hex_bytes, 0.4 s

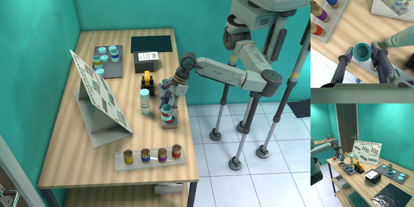R 40 927 911, -36 90 -26, -58 0 81, 48. Base. Camera 1031, -1 70 71, 100 2 0

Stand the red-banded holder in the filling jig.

71F7E28BA800800800ACF800800800
